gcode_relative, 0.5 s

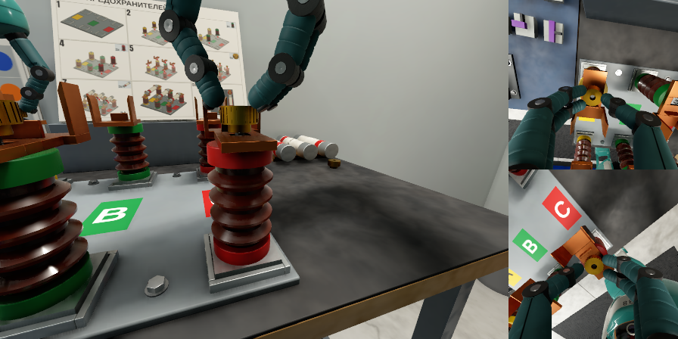R 326 -105 157, 2 0 -100, -76 -65 -2, 26, tips 0 -22 145, 12 21 146, -12 22 147. L 621 136 151, -1 0 -100, -10 -100 0, 20, tips 0 19 145, 12 -17 146, -12 -18 146. Base. Camera 180 -43 142, 85 -44 -29, -46 -89 0

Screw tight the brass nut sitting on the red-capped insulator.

T1 G91 G1 X-1.3 Y1.1 Z-4.7 A-0.6 B0.5 C42.8 S16.8
T1 M100 (thumb) 0.0 4.7 0.1
T1 M100 (index) 0.0 -4.7 0.5
T1 M100 (middle) 0.0 -6.1 0.1
T2 G91 G1 X-1.1 Y1.1 Z0.5 A-0.1 B0.0 C-62.4 S0.2
T2 M100 (thumb) 0.0 -2.2 -0.6
T2 M100 (index) 0.0 2.4 0.1
T2 M100 (middle) 0.0 1.6 -0.6
